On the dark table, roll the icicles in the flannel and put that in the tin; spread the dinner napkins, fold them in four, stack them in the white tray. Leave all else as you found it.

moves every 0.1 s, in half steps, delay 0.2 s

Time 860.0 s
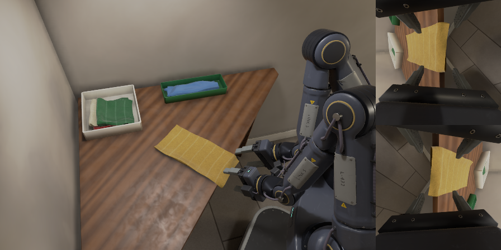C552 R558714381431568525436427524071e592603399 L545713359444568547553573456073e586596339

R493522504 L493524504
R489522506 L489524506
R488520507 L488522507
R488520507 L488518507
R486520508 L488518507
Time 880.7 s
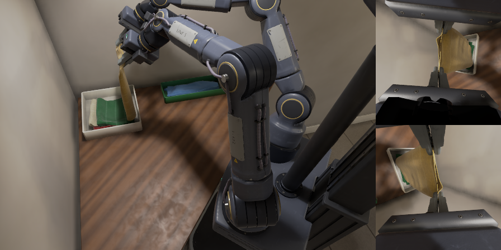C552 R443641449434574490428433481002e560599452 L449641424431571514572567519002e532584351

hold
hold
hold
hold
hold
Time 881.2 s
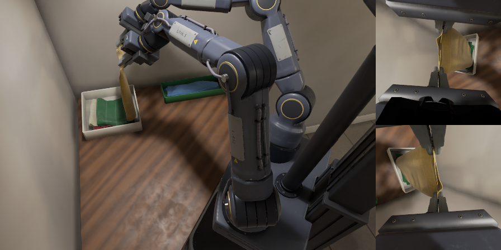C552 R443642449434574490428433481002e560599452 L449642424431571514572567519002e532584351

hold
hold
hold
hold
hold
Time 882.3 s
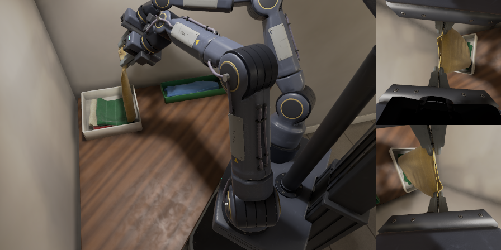C552 R446643449435575490427434481002e563598452 L452643425431571514573566519002e534584352

R528510505500500496500 L527510503
R527508503502500495500 L527508503501500497500
R524508503 L525506504503500496500
R523508504501500497500 L524508503502500495500
R520510503501500497500 L519512501
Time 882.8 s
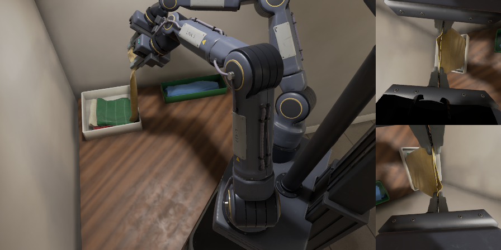C552 R452646451437577491425437480002e568597453 L459646427434573515575564519002e535583352

R506514499 L506514499
R493516495 L493516495
R482514492 L482514492
R477512492501500502500 L479512491501500502500
R476510490500500504500 L476510490500500504500
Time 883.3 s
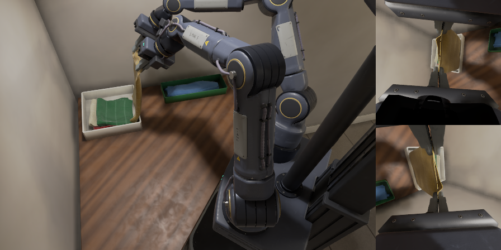C552 R455650452439578491424438480002e569596454 L462650427435575515576562520002e536584352

R475508491498500505500 L474508489498500505500
R472506490 L472508490
R472508490500500504500 L472508490500500504500
R472506490500500504500 L472506490500500504500
R474504489500500504500 L474504489500500504500
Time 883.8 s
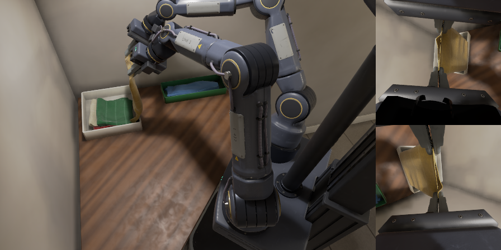C552 R447653450436576490426436481002e562600454 L453653425433573514574564519002e533585354

R474506489 L474504489
R476506490499500503500 L476506490499500503500
R487502493 L487502493
hold
hold
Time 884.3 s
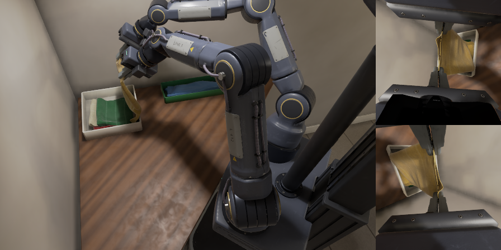C552 R440655448434574490428433481002e557603453 L447655423431571514572566519002e531586355

hold
L501500497
hold
hold
hold
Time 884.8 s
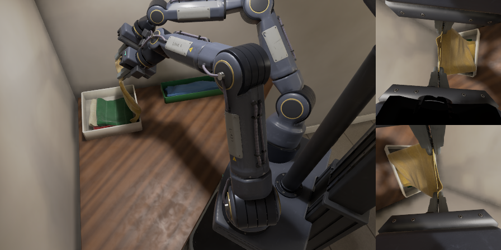C552 R440655448434574490428433481002e557603453 L446655423431571514572567519002e530586355

hold
R491496496 L493494495
R483494494501500502500 L483492494501500502500
R477494492 L477490492
R477492492499500503500 L477488492499500503500
R476490490 L476488490
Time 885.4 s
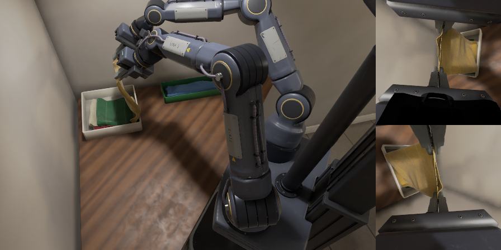C552 R437655447433574490428433481002e555604453 L444654422430570514572567519002e529586355

R477490492 L477490492
R477494492501500502500 L477490492501500502500
R477496492 L479492491499500503500
R479494491 L479494491
R480494493499500503500 L479494491
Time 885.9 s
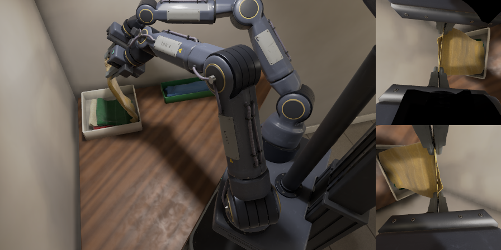C552 R430653445432573489429432481002e549607451 L437652421429570514571568519002e526587355

R478496494 L480494493501500502500
R479496491 L480494493
R482496492501500502500 L480494493
R483496494 L483494494501500502500
hold
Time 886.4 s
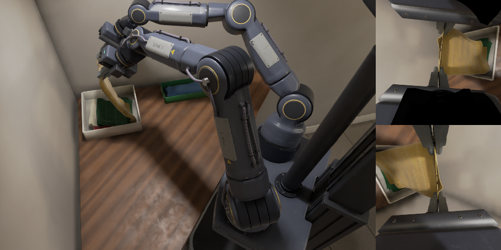C552 R424652443432572489430431482002e543610448 L431651419429569513570569518002e523588354

hold
hold
hold
L501498497
hold
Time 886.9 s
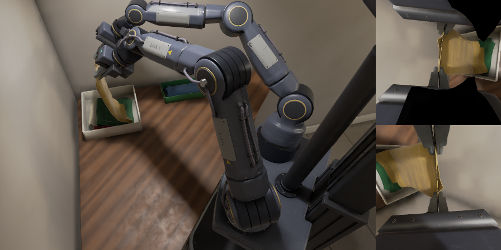C552 R422652443431572489430431481002e541611447 L429651419428568514570569518002e521588354

hold
hold
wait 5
R512496500 L513496502
R521492505 L523496505
R529488507502500499500 L529494507499500498500
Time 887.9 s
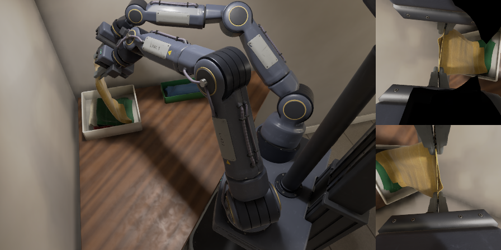C552 R423652443431572489430431481002e541611447 L429651419428568513570569518002e521588354

R530488509501500497500 L529496507501500497500
R529490507 L529496507
R528490505 L530496504
R531490506501500497500 L531496506501500497500
R532492508 L531496506
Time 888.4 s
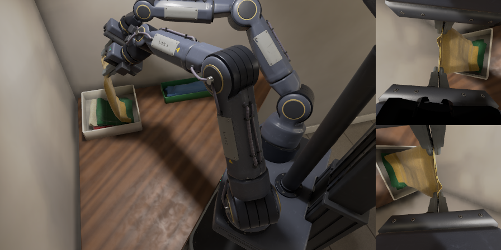C552 R430650445432573489429432481002e548607449 L436650421429569514570568518002e525587354

R529494507501500497500 L531494506501500497500
R529494507501500497500 L531494506501500497500
R531494506501500497500 L529496507501500497500
R531494506501500497500 L529498507501500497500
R528496505501500497500 L528498505501498497500
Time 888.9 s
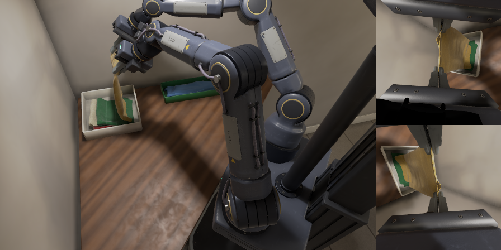C552 R438648448434574490428433481002e554603451 L444649423431571514572567519002e529585353

R527498503501500497500 L527498503
R527498503 L527498503501500497500
R525498504502500499500 L525498504
R525498504 L526500506
R525498504501500497500 L525502504
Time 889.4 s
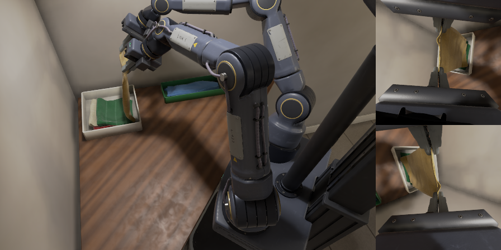C552 R446648450436576490426435481002e562599453 L452649425433573514574565520002e532584353

R525500504 L524502503501500497500
R523502504501500497500 L523502504
R520502503 L523502504501500497500
R520502503 L520502503
hold
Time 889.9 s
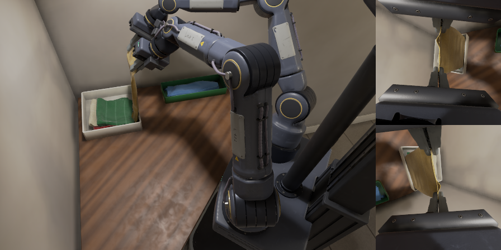C552 R452648451437577491425437480002e567597453 L458649427434573514575564520002e534584353

L504500498
R501500497
hold
hold
hold
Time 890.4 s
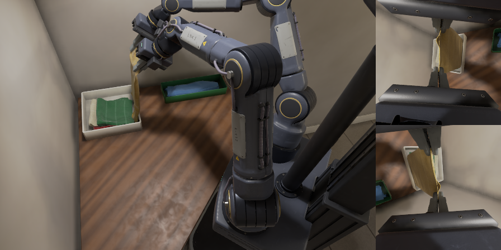C552 R454649452437577491425437480002e569596454 L460650427434574514575563520002e535584353

hold
hold
hold
hold
hold
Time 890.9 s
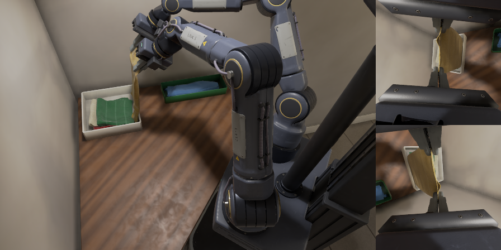C552 R454649452437577491425437480002e569596454 L460650427434574514575563520002e535584353

hold
hold
hold
hold
R494502494 L494500494
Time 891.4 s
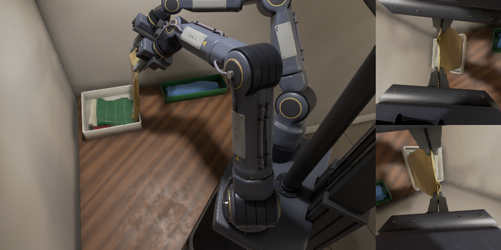C552 R454649452437577491425437480002e569596454 L460650427434574514575563520002e535584353

R488506491 L488504491
R483506489 L484506488
R483506489 L482506487
R482510487501500502500 L480506488501500502500
R477510487500500504500 L479508487500500504500
R474510487498500505500 L477510487498500505500
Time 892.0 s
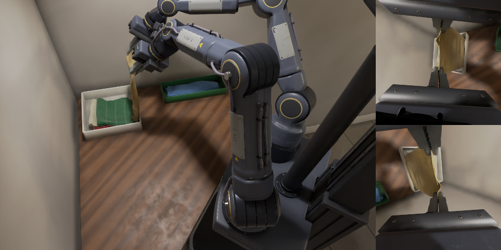C552 R450650450437577491425437480002e565598453 L456651426434574514575563520002e534584353

R475512488 L475510488498500505500
R474512489499500503500 L473508488
R471510489500500504500 L470508487501500502500
R471508489 L471506489501500502500
R471510489499500503500 L471506489499500503500
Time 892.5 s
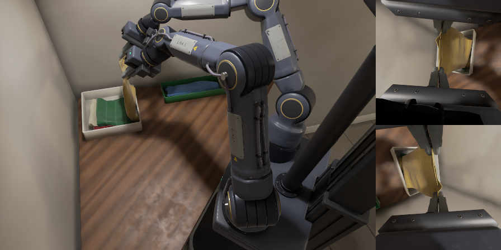C552 R443654448435575490427434481002e559601453 L449654423431571514573566519002e532585354

R471508489499500503500 L472506490500500504500
R471506489500500504500 L471508489500500504500
R471508489500500504500 L471508489497500504500
R470506491500500504500 L470508491499500503500
R470508491499500503500 L470506491500500504500
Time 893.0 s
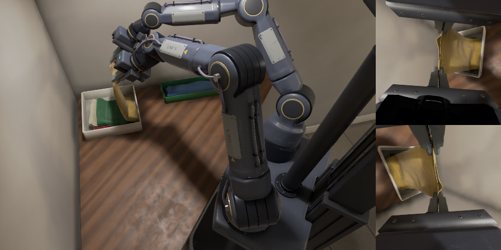C552 R434657445433573489429432481002e552605452 L441657420430570514571568519002e528587355

R473506492499500503500 L472504490500500504500
R473504492500500504500 L475504491500500504500
R473504492498500505500 L473504492
R473504492 L473504492499500503500
R474504494500500504500 L475504491497500504500
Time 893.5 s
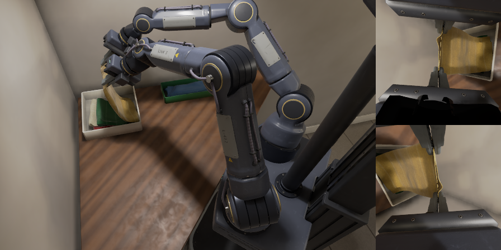C552 R426659443430571489431430482002e545610450 L433659418427567513569570518002e524589357

R477504492 L477504492
R481502494 L481504494500500504500
R483502494499500503500 L483504494
R485504494 L485502494
R491502496 L491500496
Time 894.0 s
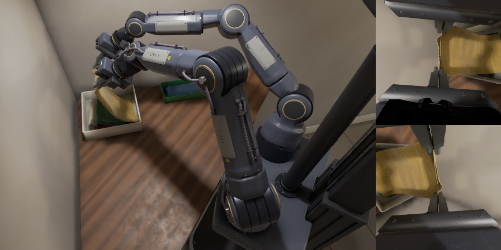C552 R419661442429569488433428482002e539615448 L425661417425565512567573517002e521591359

hold
hold
hold
hold
hold
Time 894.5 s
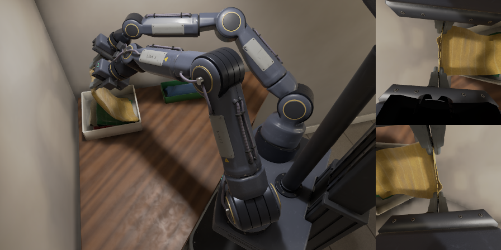C552 R417661441428568488434427482002e537616447 L423661417425565512566573517002e519592359

R502496499
hold
hold
R502498499
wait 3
R493502499499500503500 L495502498499500503500
R483506498 L486506499
R478512498499500503500 L481512499499500503500
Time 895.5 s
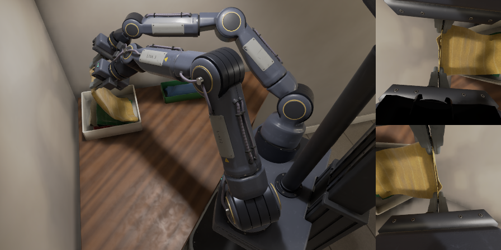C552 R416661441427568488434426483002e537617447 L423661417425565512566573517002e519592360

R477518496500500504500 L481516499500500504500
R480522497 L483520498500500504500
R485526497500500504500 L485524497499500503500
R488530500 L487526498499500503500
R494532501499502503500 L493528499499500503500
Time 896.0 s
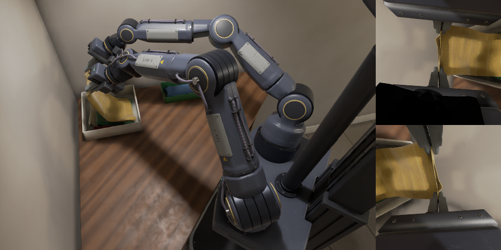C552 R410666441426566487436425483002e533622446 L418666417423563512564575517002e517596363

R496532500499502503500 L498530501499500503500
R500532500 L501530502
R504532503 L503530501
R508532502 L507532501
R514530504 L513528502
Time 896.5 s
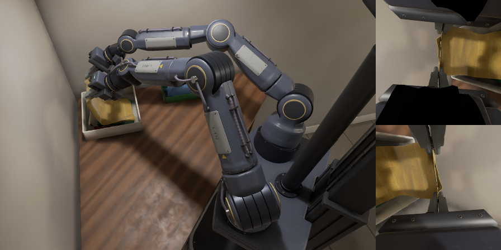C552 R409675441424564488438424484002e531627447 L416675417422561511562576516002e517600368

R519526506501500497500 L518524504501500497500
R523524505 L523524505503500496500
R525526504502500495500 L525526504503500496500
R523524505502500495500 L525524504502500495500
R523522505502500495500 L525522504502500495500
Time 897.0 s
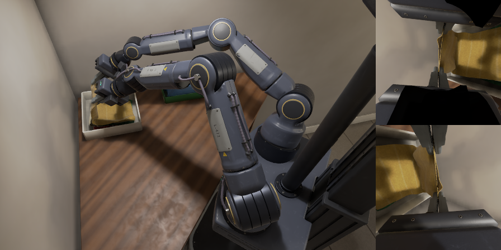C552 R413684443426566488436425484002e533628450 L420683418423563512564575517002e519604372

R526522506502500495500 L525522504502500495500
R526524506502500495500 L525524504502500495500
R525524504502500495500 L525524504502500495500
R523522504502500495500 L525522504502500495500
R523522505503500494500 L525522504502500492500
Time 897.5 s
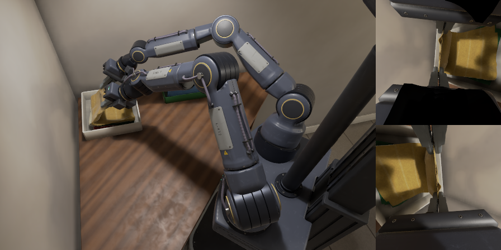C552 R420691445430570488432429483002e536626453 L427690420427567513568571518002e521605375

R523522505504500491500 L523522504502500492500
R523520504503500489500 L522520502503500489500
R522520502503500489500 L523520504503500489500
R523520504505500488500 L523520504503500489500
R523520504503500489500 L523520504503500489500
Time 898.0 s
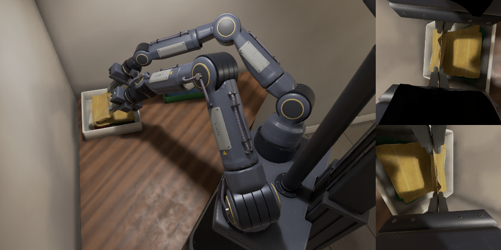C552 R426698447436576490426435481002e537625454 L433697422433573514574564520002e520605374

R520518503503500489500 L520518503505500488500
R520516503503500489500 L520516503503500489500
R517514502503500489500 L519514501503500489500
R518514504503500489500 L517512502503500489500
R517514502503500489500 L515512503503500489500
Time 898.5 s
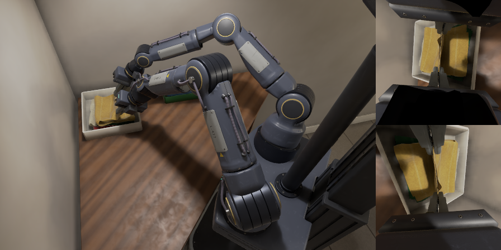C552 R431702448443582492420443479002e537624453 L438702423440578516580557521002e517605372

R517514502503500489500 L517512502503500489500
R515512503504500491500 L517512502501500490500
R513510502502500492500 L515512503502500492500
R509506500502500495500
L504500500
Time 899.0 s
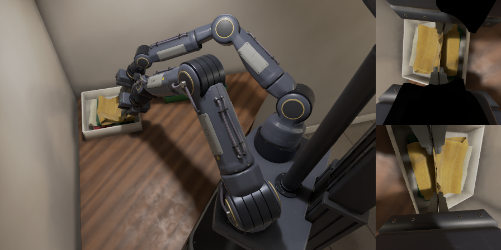C552 R435706449451587495415452477002e536624452 L442705424448583518585548523002e512605369

hold
hold
L501498497
R502498499500500500526 L501498497500500500532
hold
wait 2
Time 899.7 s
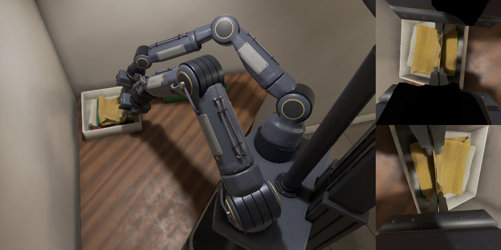C552 R436707449453588495415453477002e536624452 L443706425449584518585547523002e511605369

hold
hold
hold
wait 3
L502498499501500497500
R504498500502500495500 L504498500502500495500
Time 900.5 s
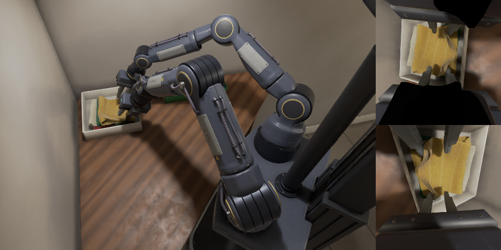C552 R436707449453588495415453477028e536624452 L443706425449584518585547523034e511605369

R507496501504500486500 L506496499503500489500
R510492501506500481500 L509494500506500481500
R512490500507500476500 L512492500509500475500
R514488501508500473500 L514488501508500473500
R514484501507500476500 L513482502507500476500
